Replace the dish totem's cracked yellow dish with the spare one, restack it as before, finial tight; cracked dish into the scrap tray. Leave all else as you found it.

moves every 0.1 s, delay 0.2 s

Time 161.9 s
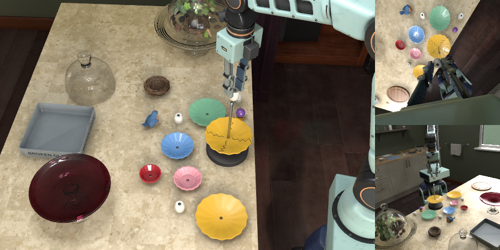C549 R528715461500600500575500566026e587617403

R501548478
R500547478
R500547478
R501548479
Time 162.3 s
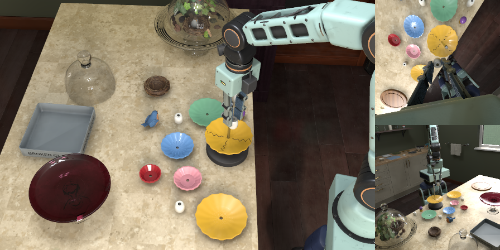C549 R529736452500600500575500566026e583617403

R501547479
R500546480
R500543482
R500537488
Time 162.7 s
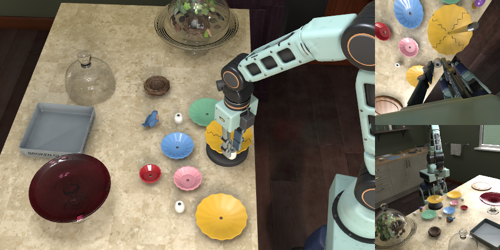C549 R529755444500600500575500566026e573621406

R500530494
R501521497
R501514499
R500506500
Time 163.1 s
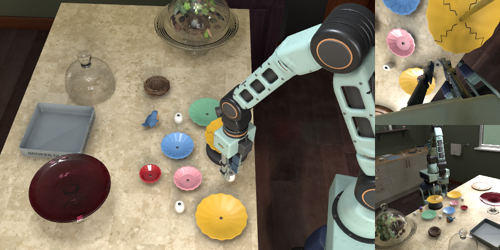C549 R529770439500600500575500566026e564626410

hold
hold
R500501500500500500514
hold
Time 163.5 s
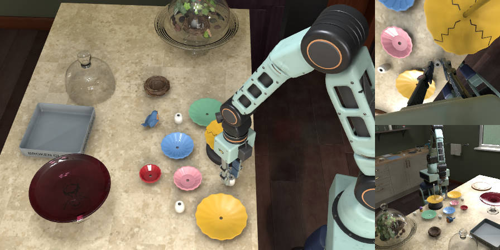C549 R529773439500600500575500566026e563627411

hold
hold
R500495501
R500488501498500501500
